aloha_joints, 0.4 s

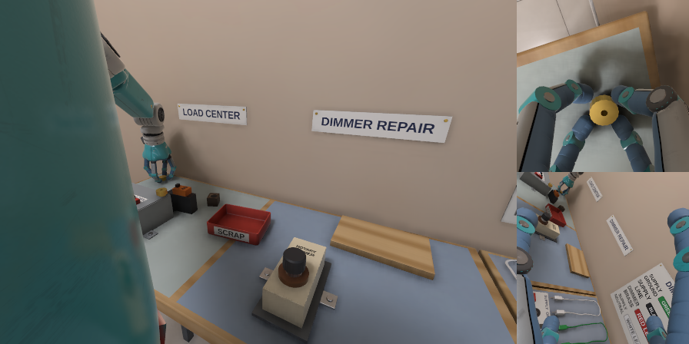R joints 19 54 -3 106 136 -70 25, 402 -237 1166, 3 100 -7, 100 -3 5, 126, tips 0 -73 123, 72 0 123, 0 72 123, -72 0 123. L joints 27 85 -84 33 -40 51 -1, 223 854 865, 5 16 -99, 53 83 16, 26, tips 0 19 123, 20 0 124, 0 -21 123, -20 0 123. Torso joints 520. Base. Head 58 21. Camera 125 78 1153, 50 79 -36, 85 -53 0
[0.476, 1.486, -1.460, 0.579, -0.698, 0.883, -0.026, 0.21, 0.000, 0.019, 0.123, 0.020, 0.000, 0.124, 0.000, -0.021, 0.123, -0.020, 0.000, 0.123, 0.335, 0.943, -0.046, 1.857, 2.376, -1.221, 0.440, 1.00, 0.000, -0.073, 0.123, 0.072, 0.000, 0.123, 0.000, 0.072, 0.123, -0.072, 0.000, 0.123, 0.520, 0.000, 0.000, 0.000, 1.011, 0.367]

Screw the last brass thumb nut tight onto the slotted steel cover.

[0.474, 1.484, -1.460, 0.582, -0.698, 0.876, -0.025, 0.02, 0.000, -0.002, 0.112, -0.010, 0.000, 0.106, 0.000, 0.008, 0.107, 0.009, 0.000, 0.106, 0.335, 0.943, -0.046, 1.857, 2.376, -1.222, 0.440, 1.00, 0.000, -0.073, 0.123, 0.072, 0.000, 0.123, 0.000, 0.072, 0.123, -0.072, 0.000, 0.123, 0.520, 0.000, 0.000, 0.000, 1.010, 0.367]
